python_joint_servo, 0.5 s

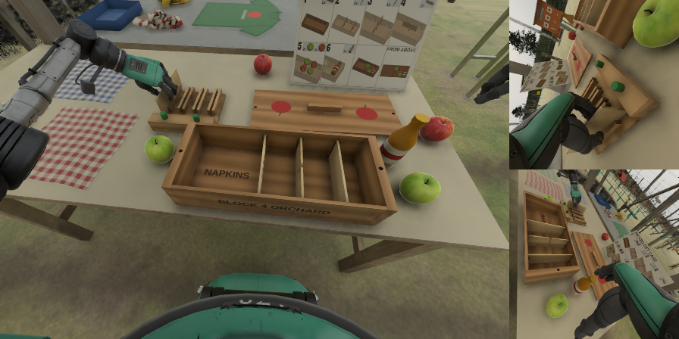R joints 77 109 -53 117 122 -69 -31, 378 -385 255, 1 0 -100, 75 66 1, 96, tips 15 -12 123, 21 106 124, 4 106 125, -13 107 122, -28 104 102. L joints 74 35 -45 38 96 -79 -112, 671 324 59, 41 -3 -91, 6 100 0, 21, tips 15 -29 124, 24 -65 125, 6 -65 125, -10 -40 66, -21 -39 60. Torso joints 233. Base. Head 3 49. Camera 135 4 451, 55 3 -83, 5 -100 -1
right.servo_j([1.344, 1.896, -0.918, 2.045, 2.134, -1.212, -0.534])
right.gripper.move(0.096)
right.move_thumb(0.015, -0.012, 0.123)
right.move_index(0.021, 0.106, 0.124)
right.move_middle(0.004, 0.106, 0.125)
right.move_ring(-0.013, 0.107, 0.122)
right.move_little(-0.028, 0.104, 0.102)
left.servo_j([1.290, 0.619, -0.778, 0.661, 1.669, -1.372, -1.948])
left.gripper.move(0.021)
left.move_thumb(0.015, -0.029, 0.124)
left.move_index(0.024, -0.065, 0.125)
left.move_middle(0.006, -0.065, 0.125)
left.move_ring(-0.010, -0.040, 0.066)
left.move_little(-0.021, -0.039, 0.060)
torso.move(0.233)
base.move(0.000, 0.000, 0.000)
head.move(0.051, 0.849)

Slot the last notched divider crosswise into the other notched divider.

left.gripper.move(0.006)
left.move_thumb(0.015, -0.036, 0.124)
left.move_index(0.024, -0.057, 0.125)
left.move_middle(0.006, -0.055, 0.125)
left.move_little(-0.021, -0.040, 0.060)
